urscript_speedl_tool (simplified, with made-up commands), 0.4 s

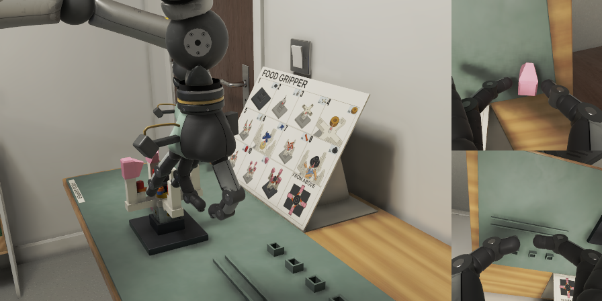R -36 296 611, 1 100 0, -67 1 75, 14, tips 0 -17 129, 23 102 129, 0 15 131, -23 102 129. L -116 440 1312, -2 100 0, -15 0 99, 36, tips 0 28 145, 23 -98 133, 0 -26 146, -23 -101 131. Base. Camera 479, -1 32 95, 100 4 0

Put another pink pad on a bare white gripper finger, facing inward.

right: speedl(in_tool([0.000, 0.000, 0.000, 0.00, 0.00, 0.00]), a=5)
right: rq_move(226)
right: set_thumb([0.000, 0.000, 0.000])
right: set_index([0.000, 0.000, 0.000])
right: set_middle([0.000, 0.000, 0.000])
right: set_ring([0.000, 0.000, 0.000])
left: speedl(in_tool([0.001, -0.001, 0.002, 0.00, 0.00, 0.00]), a=5)
left: rq_move(183)
left: set_thumb([0.000, -0.003, 0.000])
left: set_index([0.000, 0.000, 0.000])
left: set_middle([0.000, 0.003, 0.000])
left: set_ring([0.000, 0.003, 0.003])
set_base([0.000, 0.000, 0.000])
